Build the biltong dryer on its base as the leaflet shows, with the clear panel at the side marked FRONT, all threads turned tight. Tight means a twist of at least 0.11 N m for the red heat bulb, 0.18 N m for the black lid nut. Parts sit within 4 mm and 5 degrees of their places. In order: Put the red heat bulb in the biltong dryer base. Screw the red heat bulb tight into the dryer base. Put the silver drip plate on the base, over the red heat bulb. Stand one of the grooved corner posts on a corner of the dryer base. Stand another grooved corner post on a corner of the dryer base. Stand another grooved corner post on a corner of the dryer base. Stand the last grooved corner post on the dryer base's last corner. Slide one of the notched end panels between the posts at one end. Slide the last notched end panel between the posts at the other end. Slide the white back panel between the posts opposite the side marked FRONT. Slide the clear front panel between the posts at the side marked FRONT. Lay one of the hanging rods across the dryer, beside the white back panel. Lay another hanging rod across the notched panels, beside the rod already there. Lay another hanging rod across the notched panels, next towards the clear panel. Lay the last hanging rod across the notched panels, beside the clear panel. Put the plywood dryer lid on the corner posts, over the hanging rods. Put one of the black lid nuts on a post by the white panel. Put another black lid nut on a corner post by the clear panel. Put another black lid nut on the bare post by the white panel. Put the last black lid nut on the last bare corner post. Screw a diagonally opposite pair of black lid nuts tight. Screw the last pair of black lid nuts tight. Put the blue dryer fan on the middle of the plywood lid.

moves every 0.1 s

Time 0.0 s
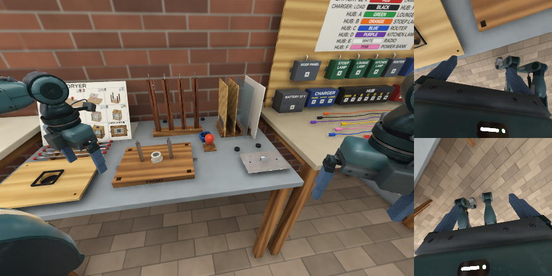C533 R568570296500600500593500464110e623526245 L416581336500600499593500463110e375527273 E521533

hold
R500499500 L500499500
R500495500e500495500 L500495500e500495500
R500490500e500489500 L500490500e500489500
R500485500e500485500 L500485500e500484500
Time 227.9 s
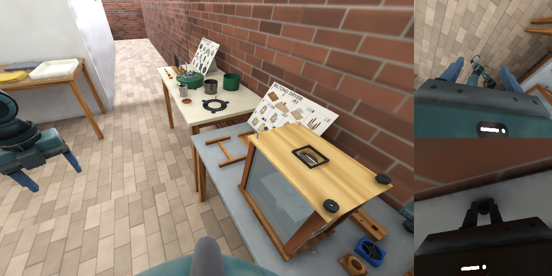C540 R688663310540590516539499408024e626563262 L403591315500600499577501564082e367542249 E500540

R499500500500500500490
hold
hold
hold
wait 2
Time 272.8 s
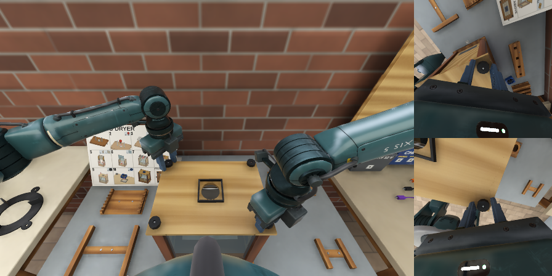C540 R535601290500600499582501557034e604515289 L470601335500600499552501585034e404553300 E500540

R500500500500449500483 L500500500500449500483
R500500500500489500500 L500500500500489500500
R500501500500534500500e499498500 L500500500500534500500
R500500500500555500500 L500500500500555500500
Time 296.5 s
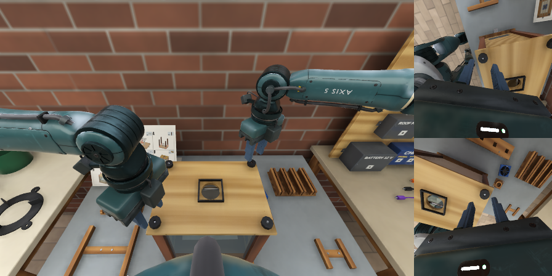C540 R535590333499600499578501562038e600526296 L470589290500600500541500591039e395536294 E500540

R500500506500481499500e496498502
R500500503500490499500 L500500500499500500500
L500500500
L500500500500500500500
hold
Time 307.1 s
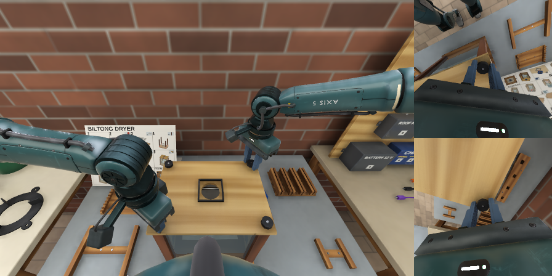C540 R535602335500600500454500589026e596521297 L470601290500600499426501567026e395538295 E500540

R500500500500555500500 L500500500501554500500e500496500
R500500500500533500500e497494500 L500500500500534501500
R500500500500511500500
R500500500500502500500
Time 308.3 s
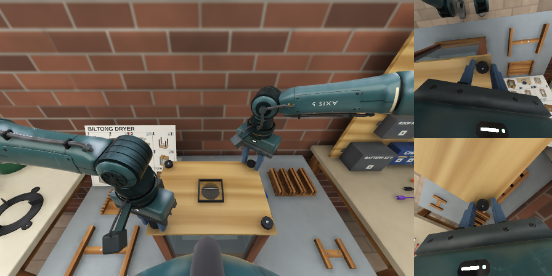C540 R535602335500600499417500555034e596523298 L470601290500600499403500522034e395539295 E500540

R501500500501440500500 L500500500500440500500
R501500500500441500500 L500500500500441500500e501500500
R500500500500441500500 L500500500500441500500
R500500500500440500500e501504500 L500500500500440500500
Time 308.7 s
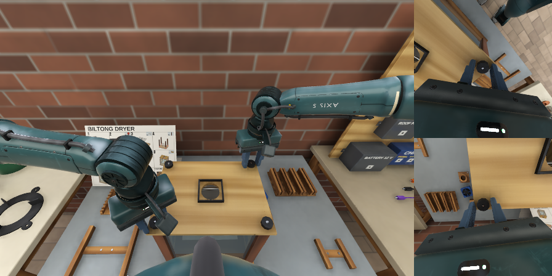C540 R535602335500600500405499469034e597526298 L470602290500600499422500438034e395539295 E500540

R500500500500440500500 L500500500500440500500
R500500500500441500500 L500500500500441500500
R500500500500441500500e501502500 L500500500500441500500e500500500
R500500500501441500500 L500500500500441500500
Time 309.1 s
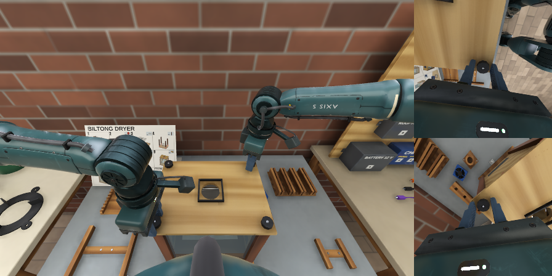C540 R535602335500600499464499407034e598527298 L470601290500600499500499400034e395540294 E500540

R500500500501440500500 L500500500500440500500
R500500500500441500500 L500500500500441500500
R500500500500440500500e500501500 L500500500500441500500e500501500
R500500500500441500500 L500500500500441500500
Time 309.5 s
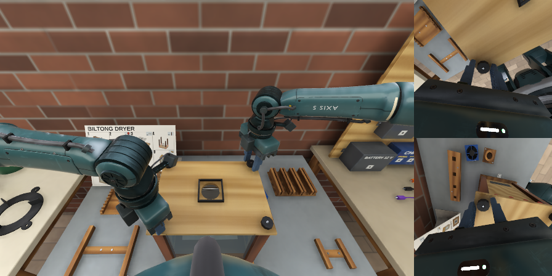C540 R535602335500600500542500409034e598529297 L470601290500600499571500429034e395541294 E500540

R500500500500441500500 L500500500500441500500
R500500500500440500500 L500500500500440500500
R500501500500440500500 L500500500500440500500e501501500
R500500500500441500500 L500500500500441500500
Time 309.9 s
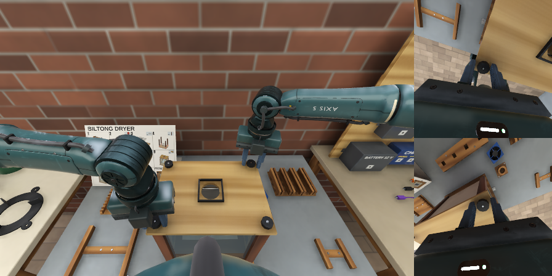C540 R535602335499600499599501487034e599531298 L470601290500600499597500522034e395543294 E500540

R500500500501441500500e500500500 L500500500500441500500
R500500500501449500483 L500501500500448500483
R500500500500490500500 L500500500500490500500
R500500500500533500500 L500500500500534500500e499497500
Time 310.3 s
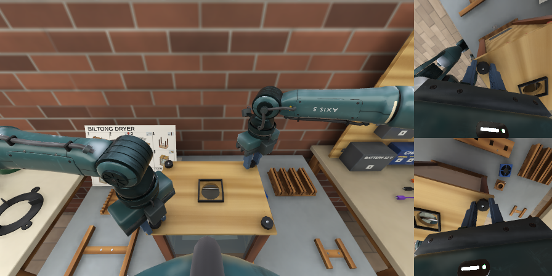C540 R535602335499600500590501544026e599531297 L470602290500600499569501572026e395544294 E500540

R500500500500554500500 L500500500500554500500
R500500500499558500500 L500500500500557500500
R500500500499559500500 L500500500500558500500
R500500500500558500500e498496500 L500500500500559500500e500495500
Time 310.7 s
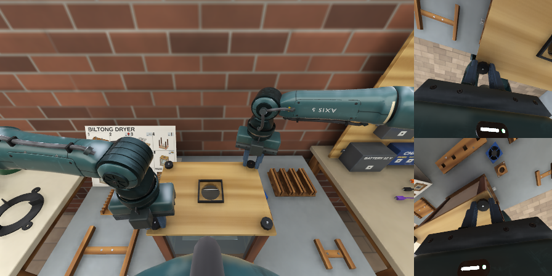C540 R535603335500600499592500462026e599531298 L470602290500600500600500497025e395544294 E500540

R500500500500557500500 L500500500500558500500
R500500500500558500500 L499500500500558500500
R500500500500558500500e498494500 L499500500500558500500
R500500500500557500500 L499500500500557500500
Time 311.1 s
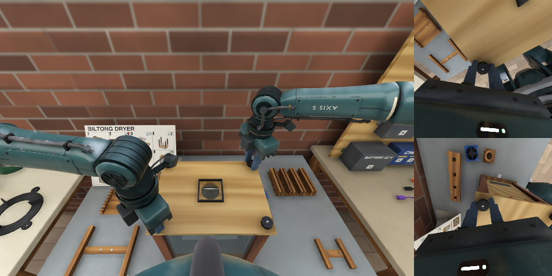C540 R535602335500600500531500405026e598528298 L470602290500600500562499422025e395541294 E500540

R500500500500559500500 L499500500500558501500e500495501
R500500500500558500500 L499500500500558501500
R500500500500557500500 L499500500500558501500
R499500500500558500500 L499500501500558500490
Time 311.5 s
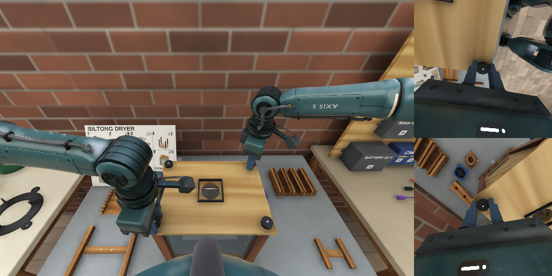C540 R535602335500600500446500416026e598527298 L470602290500600499479499402025e395540295 E500540

R499500500500558500500e498495500 L499500501500558500500e500496500
R499500500500559501500 L499500501500558500500
R500500500500558501500 L499500501500558500500
R500500500500558500500e498494500 L500500501500558500500
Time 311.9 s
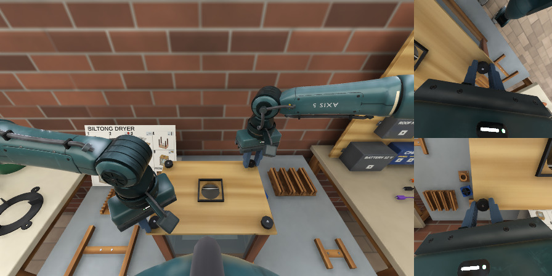C540 R535602335500600500401500488026e597525298 L470601290500600499411500454025e395539295 E500540

R500500500500558500500 L500500500500558500500
R500500500500559501500 L500500500500558500500
R500500500500558501500e497494500 L500500500500558500500e501495500
R500500500500558500500 L500500500500559500500
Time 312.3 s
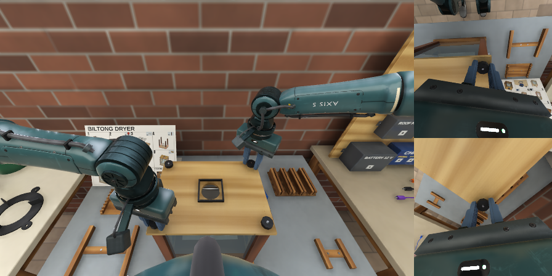C540 R535602335500600500420500560026e596522298 L470602290500600499404500527025e395539295 E500540

R500500500500558501500 L500500500500558500500
R500500500500554501500 L500500500500554500500
R500500500500534500500 L500500500500534500500
R500500500500512500500 L500500500500512500500
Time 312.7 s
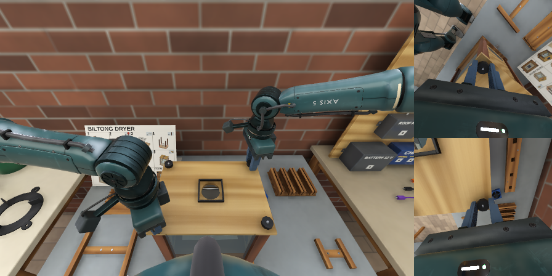C540 R535602335500600500490500600026e595521297 L470602290500600499456501590024e395538294 E500540

R500500500500502500500 L500500500500502501500
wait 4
R500501500
hold
hold
R500501500500475500510e500501500 L500500500500475500510
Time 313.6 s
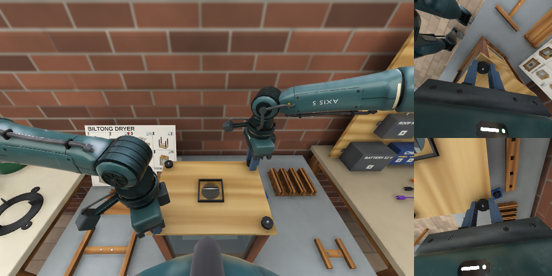C540 R535602335500600500492500600026e595521297 L470602290500600499457501590024e395538295 E500540

R500501500500450500508 L500500500500450500500e501498500
R500501500500441500500 L500500500500441501500
R500500500500441500500 L500499501500441501500
R500500500500441500500 L500500500500441500500
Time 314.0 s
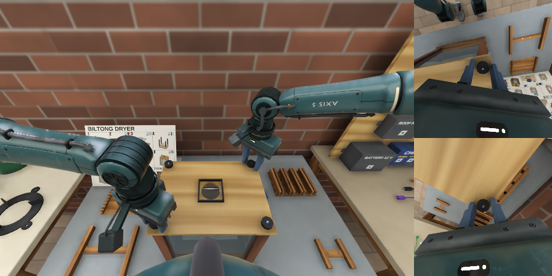C540 R535603334500600499429500571034e596523298 L470602290500600499409500541034e396539295 E500540

R500500501501441500500e501503500 L500500500501441500500
R501500500500441500500 L500500500500441500500
R500500500500441500500 L500500500500441500500e501501500
R500500500500440500500 L500500500500440500500
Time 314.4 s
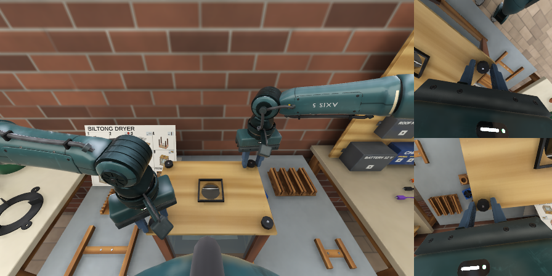C540 R535602335500600499401500489034e597525298 L470601290500600499411500455034e395540295 E500540

R500500500500440500500 L500500500500440500500
R500500500500441500500e502504500 L500500500500440500500e500500499
R500500500501441500500 L500500500500441500500
R500500500501441500500 L500500500500441500500
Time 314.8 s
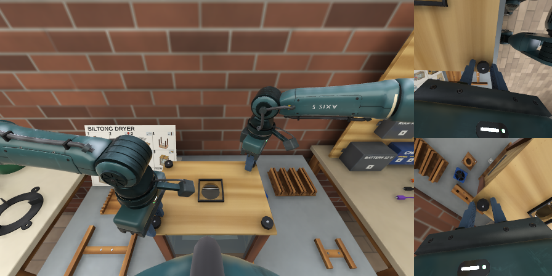C540 R535602335500600500456500410034e598527298 L470601290500600500491500400034e395540295 E500540

R500500500500440500500e501503500 L500500500500440500500
R500500500500441500500 L500500500500441500500
R500500500500440500500 L500501500500441500500e500500501
R500500500500441500500e500501500 L500500500500441500500
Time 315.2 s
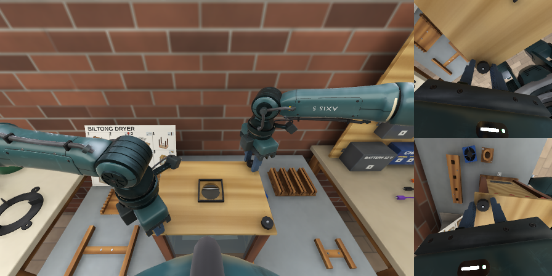C540 R535602335500600500543500410034e598529298 L470602290500600500572500431034e395541295 E500540

R500500500500441500500 L500500500500441500500
R500500500500440500500 L500500500500440500500
R500501500500441500500 L500500500500441500500
R500500500500441500500 L500500500500441500500
